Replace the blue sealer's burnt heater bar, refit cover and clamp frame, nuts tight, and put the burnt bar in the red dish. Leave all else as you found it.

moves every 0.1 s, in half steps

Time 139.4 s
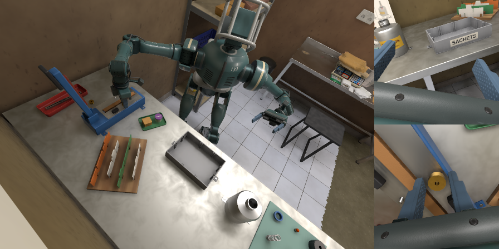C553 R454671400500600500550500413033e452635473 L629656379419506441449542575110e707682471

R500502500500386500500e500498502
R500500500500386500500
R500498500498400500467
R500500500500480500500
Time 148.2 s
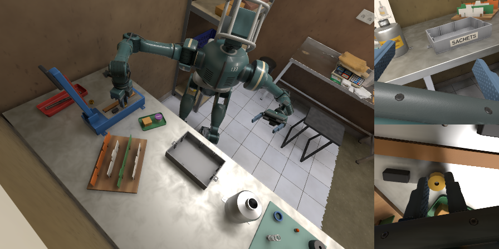C553 R454672400500600500541500591024e452634474 L629656379419506441449542575110e707681471

R502500500500614498500
R502500500500614500500e501494504
R502500500500606500500
R502500500500568498500
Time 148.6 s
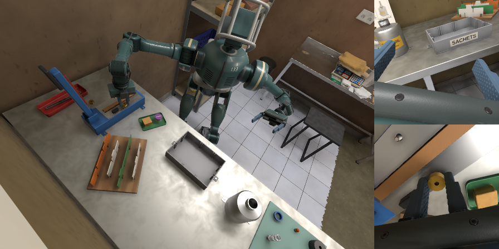C553 R454672400500600500590500543024e452633474 L629656379419506441449542575110e707682471

R502500500500526498500
hold
hold
R502500500500454500510
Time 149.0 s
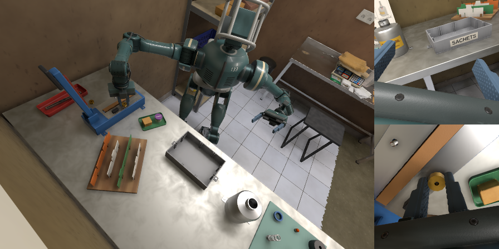C553 R454672400500600500594500535024e452633474 L629656379419506441449542575110e707682471

R502500500500408500509
R500500500500388500500
R498500500500388498500e500498500
R498500500500386500500
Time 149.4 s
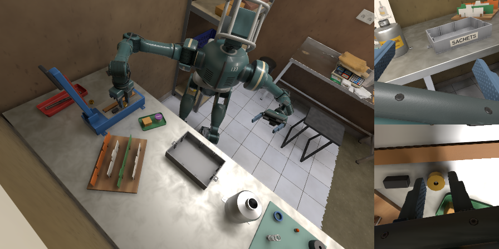C553 R454672400500600500540500592033e452633474 L629656379419506441449542575110e707681471

R500498500500386500500
R500500500500384500500
R500500500500386500500
R500500500498386500500e500498500
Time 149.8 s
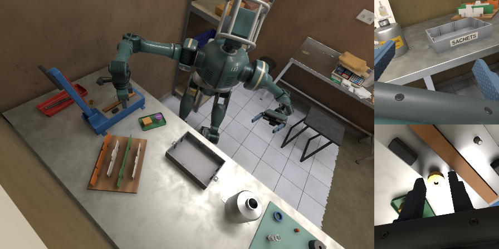C553 R454672400500600500468500595033e452634473 L629656379419506441449542575110e707681471

R500500500498386500500
R500500500498386500500
R500500500500388500500
R500500500500386500500
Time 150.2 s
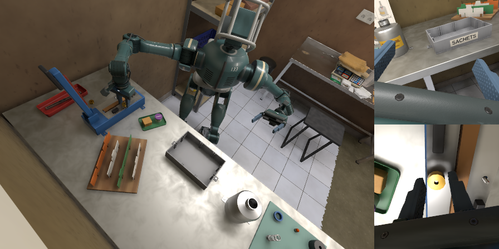C553 R454672400500600500408500540033e452634473 L629656379419506441448542575110e707681471

R500500500500386500500e500498502
R500500500500388500500
R500498500498388500500
R500500500498386500500
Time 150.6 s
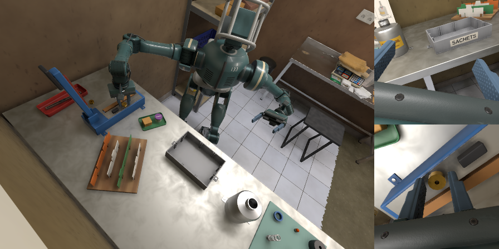C553 R454671400500600500414500449033e452634473 L629656379419506441448542575110e707681471

R500500500500386500500
R500500500500386500500e500498502
R500500500500386500500
R500500500500386500500
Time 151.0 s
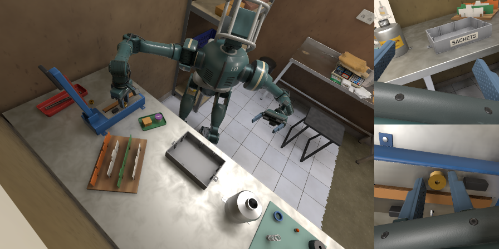C553 R454671400500600500469500405033e452635473 L629656379419506441449542575110e707682471

R500500500500386500500
R500500500498386500500
R500500500498386500500e500496500
R500500500500386500500
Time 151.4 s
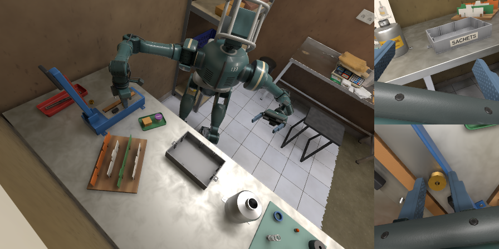C553 R454672400500600500550500413033e452635473 L629656379419506441449542575110e707681471

R500498500500386500500
R500500500500386500500
R500500500500400500468
R500500500500478500500
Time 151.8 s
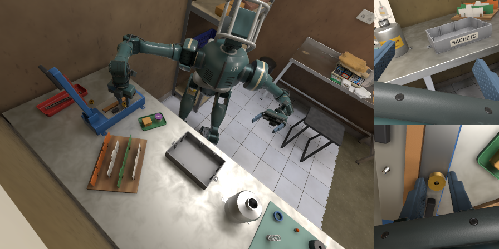C553 R454671400500600500597500478027e452636473 L629656379419506441449542575110e707681471

R500500500500564500500
R500500500500606500500e500494502
R500500500500614500500
R500500500500612500500
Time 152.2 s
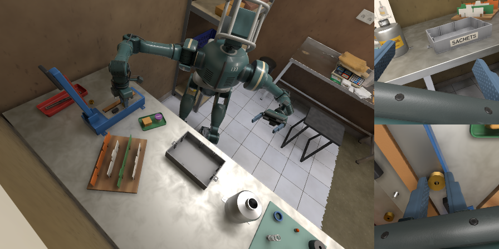C553 R454671400500600500557500418024e452635473 L629656379419506441448542575110e707682471

R500500500502612500500
R500500500502614500500
R500500500502616500500e500496502
R498500500502614500500
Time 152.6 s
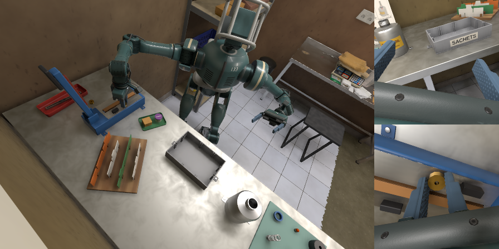C553 R454672400500600500477500403024e452635473 L629656379419506441449542575110e707681471

R498500502502614500500
R498500502502612500500
R500500502502614500500e502492498
R500500502502614498500
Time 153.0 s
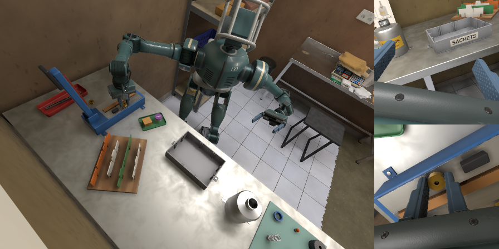C553 R454672400500600499418499443024e452634473 L629656379419506441448542575110e707681471

R500500502502614498500
R500500502502614498500
R500500502502614498500
R500500502502612498500
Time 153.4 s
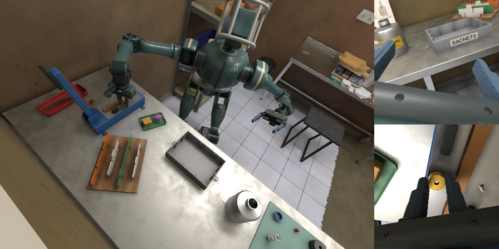C553 R454672400499600499402499522024e452634473 L629656379419506441448542575110e707682471

R500500502502614498500e500496502
R500500502502614498500
R502500502502614498500
R502500502500614498500
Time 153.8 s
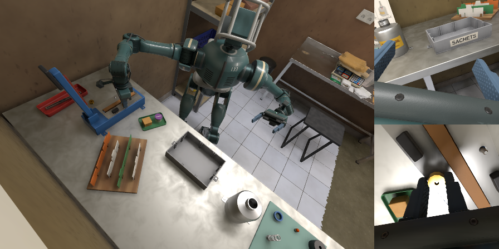C553 R454672400499600500450499587024e452634473 L629656379419506441449542575110e707681471

R502500502500614498500e501494504
R502500502500612498500
R502500502500614498500
R502500502500614498500
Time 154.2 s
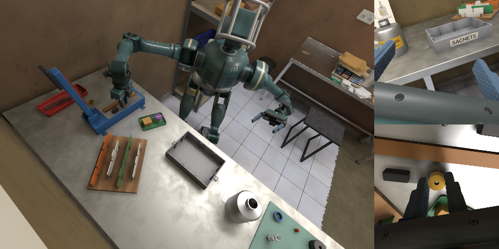C553 R454672400500600500541500591024e452633473 L629656379419506441448542575110e707682471

R502500500500614498500
R502500500500614500500
R502500500500606500500e500494502
R502500500500568500500
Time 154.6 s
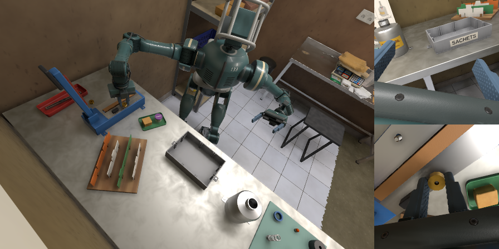C553 R454672400500600500593500536024e452633474 L628656379419506441449542575110e707681471

hold
hold
hold
R502500500500456500510
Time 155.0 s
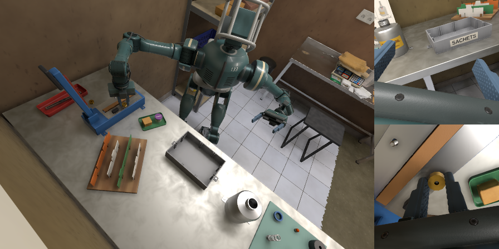C553 R454672400500600500594500535025e452633474 L629656379419506441449542575110e707681471

R502500500500410500509
R500500500500392500500
R498500500500390500500
R498500500500392500500e500498502
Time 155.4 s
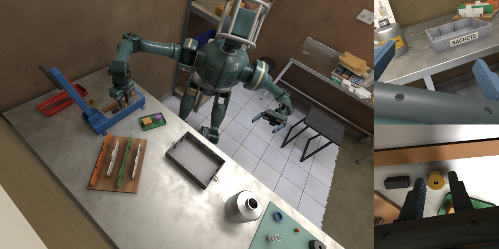C553 R454672400500600500542500591033e452634473 L629656379419506441448542575110e707681471

R500500500500390500500
R500500500498390500500
R500500500498390500500
R500500500500390500500
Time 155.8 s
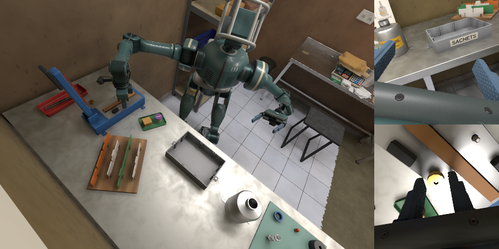C553 R454672400500600500464500593033e452634474 L629656379419506441448542575110e707682471

R500500500500392500500
R500500500500390500500e500496502
R500500500500390500500
R502498500500392500500
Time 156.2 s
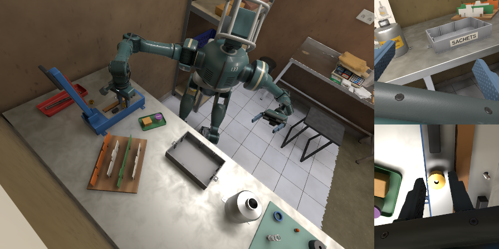C553 R454672400500600500408500539033e452634473 L629656379419506441449542575110e707681471

R500500500500390500500
R500500500498390500500
R500500500498390498500
R500500500500392500500e500496502
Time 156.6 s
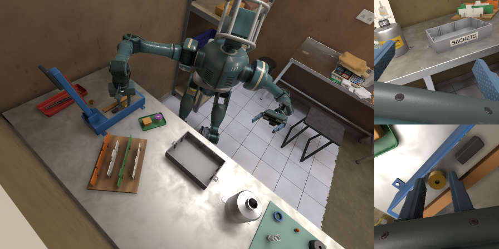C553 R454672400500600500408500461033e452635473 L629656379419506441449542575110e707681471

R498500500500390500500
R500500500500388500500
R500500500500390500500
R500500500498392500500
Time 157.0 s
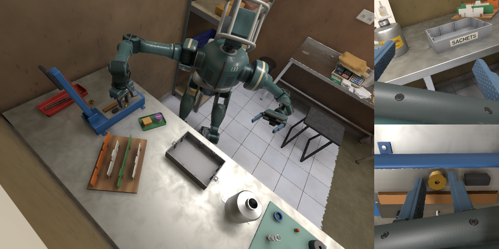C553 R454672400500600500465500406033e452635473 L629656379419506441449542575110e707681471

R500500500498390500500
R500500500500392500500e500498502
R500500500500404500467
R500500498500478500500
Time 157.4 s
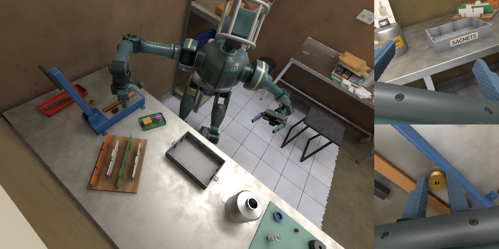C553 R454672400500600500533500405025e452635473 L629656379419506441448542575110e707682471

R500500500500560500500
R500500500502602500500
R500500500502610500500
R500500500502610500500e501494504
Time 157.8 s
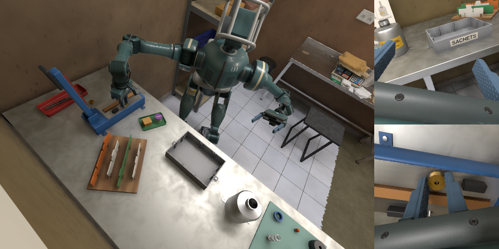C553 R454672400500600500463500407024e452635473 L629656379419506441448542575110e707681471

R498500502502610500500
R498500502502610500500
R500500502502610500500
R500500502502610500500
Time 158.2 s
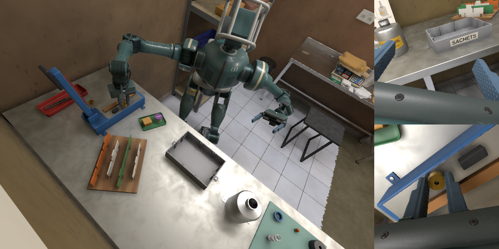C553 R454672400500600499407499462024e452635473 L629656379419506441449542575110e707681471

R500500502502610498500e500494502
R500500502502610498500
R500500502502610498500
R500500502502610498500
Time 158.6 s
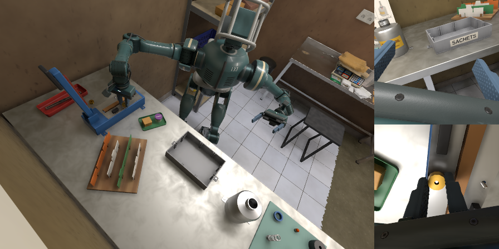C553 R454672400499600499405499531024e452634474 L629656379419506441449542575110e707681471

R500500502502612498500
R500500502502610498500
R502500502500610498500e500494502
R502500502500610498500
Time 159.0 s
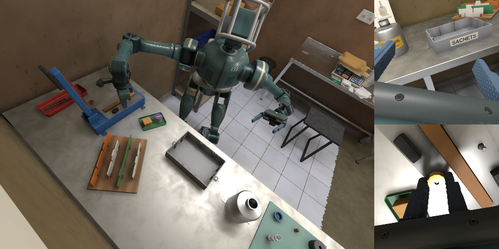C553 R454672400499600500465500594024e452634473 L629656379419506441448542575110e707681471

R502500502500610498500
R502500502500610498500
R502500502500610498500
R502500502500612498500
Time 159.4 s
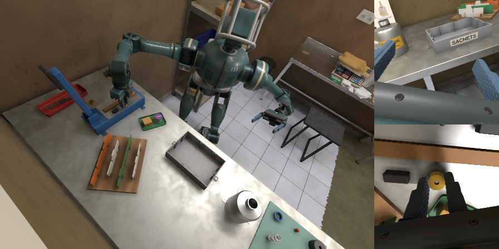C553 R454672400500600500535500594024e452634473 L629656379419506441449542575110e707681471

R502500500500610498500e501494504
R502500500500608498500
R502500500500602500500
R502500500500564500500
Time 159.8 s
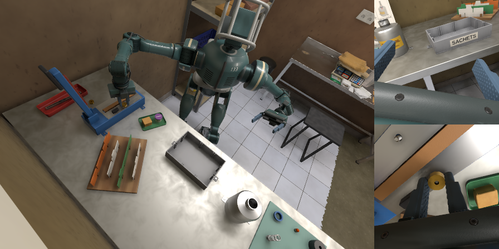C553 R454672400500600500593500536024e452633474 L628656379419506441449542575110e707681471

R502500500500524500500
hold
hold
R502500500500500500510
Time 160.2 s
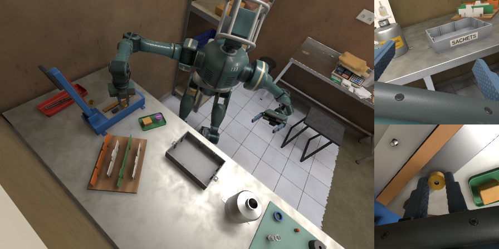C553 R454672400500600500595500532024e452633474 L628656379419506441449542575110e707681471

hold
hold
hold
R498498500
R498488500
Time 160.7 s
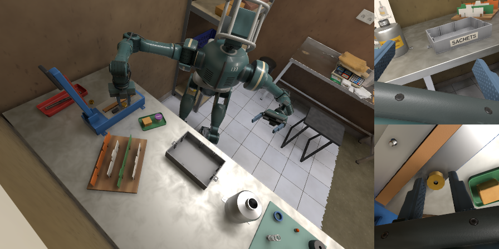C553 R454672400500600500595500532034e452633474 L629656379419506441449542575110e707681471

R494476501500498500500
R471470508500490500500
R441472513500480500503
R414484521500472500500
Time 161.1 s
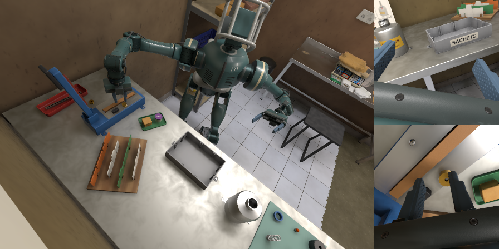C553 R448666402500600500592500539036e452632474 L629656379419506441448542575110e707681471

R401496523500470500500
R393502527500468500500
R393502527500468500504e504494497
R393508527500468502500e504492487
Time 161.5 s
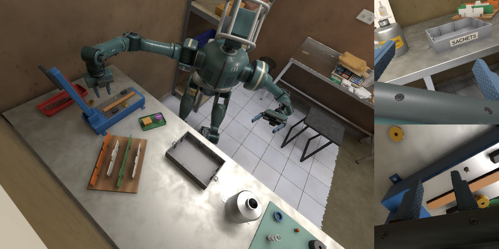C553 R427666407501600500581499558041e452632474 L629656379419506441448542575110e707682471

R399518524498468502500e504496481
R424544519500470502500
R449562512500474502500
R474556505500482502500
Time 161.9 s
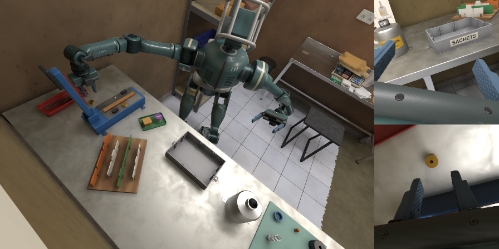C553 R410674411501600500567499575041e452633471 L629656379419506441448542575110e707682471

R490538502498488502500
R498518498
hold
hold
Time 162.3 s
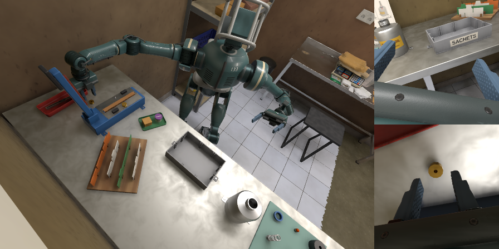C553 R409679411500600500563500578041e452635472 L629656379419506441449542575110e707681471

hold
R500508500500500500497
R500518500502500500494
R500526500
R500528498
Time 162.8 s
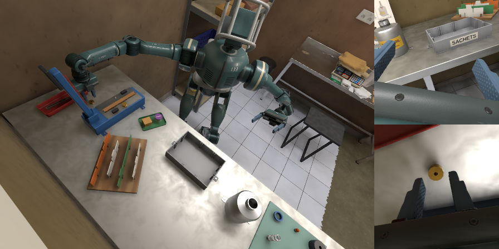C553 R409681411500600500563500578035e452636472 L629656379419506441449542575110e707681471

R500526500
R500522500
R500520500
R500516500
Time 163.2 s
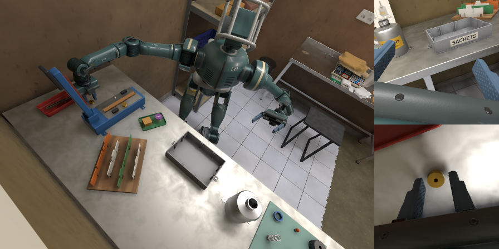C553 R409687411500600501563499578035e452638472 L629656379419506441449542575110e707681471

R500510500
hold
hold
R500500500500500500465
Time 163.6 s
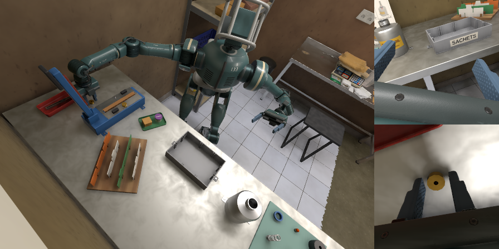C553 R409689411500600501563499578035e451638472 L629656379419506441449542575110e707681471

hold
hold
hold
hold
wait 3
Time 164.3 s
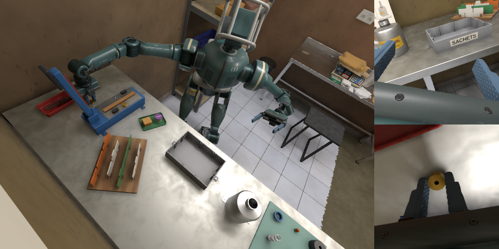C553 R409689411500600500563499578024e451639472 L629656379419506441449542575110e707681471

R500488500500498500500
R500474500500492500500
R500460498500480500500
R502450500500470500500
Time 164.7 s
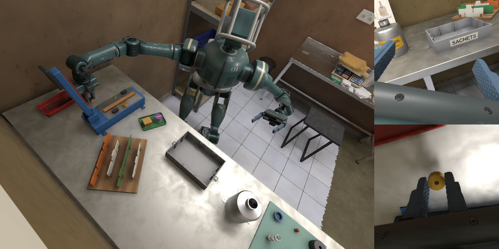C553 R408684411500600501557499582024e452637472 L629656379419506441448542575110e707681471

R504446499500464500500
R506444501500462500500
R510446500500462500500
R514446499500462500500
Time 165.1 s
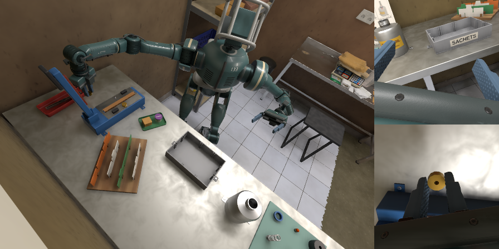C553 R410671411500600500529500596024e452633471 L629656379419506441448542575110e707681471

R522452500500462500500
R531456500500462500500
R539468501500464500500
R547478499500464500500
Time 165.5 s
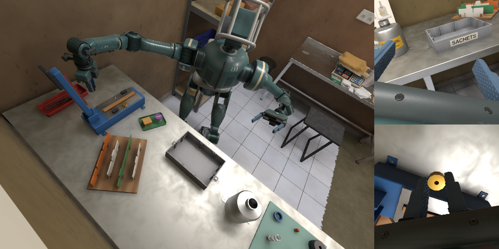C553 R416663411500600500505500600024e452631473 L629656379419506441449542575110e707681471

R553488500500462500500
R555494501500462498500
R557500501500462498500
R557500499500462500500
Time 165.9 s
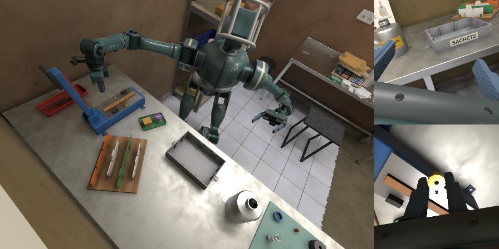C553 R429661411499600500474500596024e451632478 L629656379419506441449542575110e707681471

R557500499500462500500e498500519
R553500500502464498500
R543500502500470498500
R533500500500472500500
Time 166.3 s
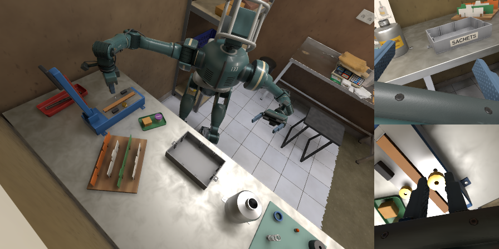C553 R439661411500600500453500588024e451633481 L629656379419506441449542575110e707681471

R518500500500446500500
R506500499500414500500
R500500500500398498500
R500500500500396500500
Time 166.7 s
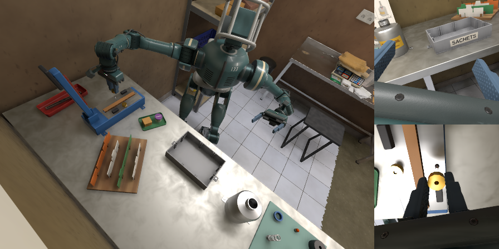C553 R441661411500600500410500543024e451633481 L629656379419506441449542575110e707681471

R500500500500398500500
R500500500500396500500e502492502
R500500500500396500500
R500498500500396500500
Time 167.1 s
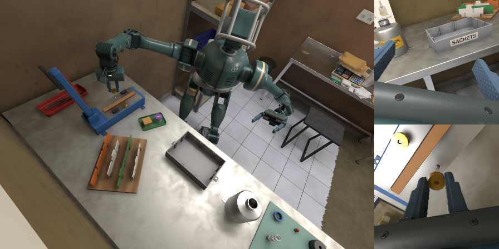C553 R441661411500600500405500469024e451633481 L629656379419506441448542575110e707682471

R498500500500394500500
R500500500500394500500
R500498500500396500500
R500500500500396500500
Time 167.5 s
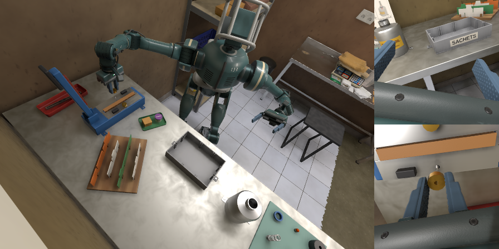C553 R441661411500600500445500416024e451633481 L629656379419506441449542575110e707682471

R500500500500396500500
R500500500500396500500
R500500500500396500500e500494502
R500500500500396500500
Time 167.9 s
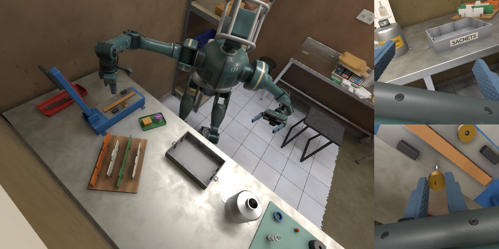C553 R441661411499600500528501404024e451634481 L629656379419506441449542575110e707682471

R500498500500396500500
R500500500500394500500
R500500500500394500500
R500500500500402500500
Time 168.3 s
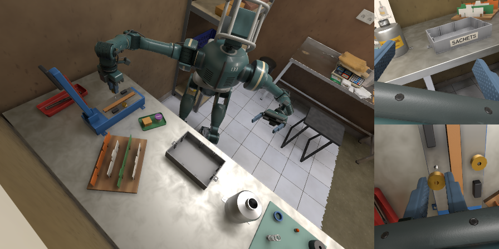C553 R441661411500600500587500450024e451634481 L629656379419506441448542575110e707682471

R500500500500438500500
R500500500500478500500
hold
hold
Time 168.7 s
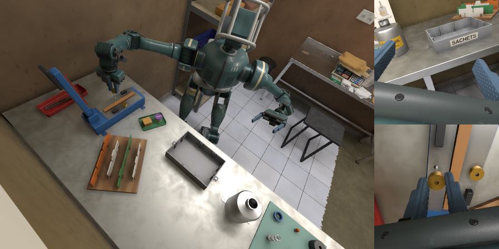C553 R441661411500600500594500467024e451634481 L629656379419506441448542575110e707682471

R498510500500500500500
R498520500
R498528500
R500530498
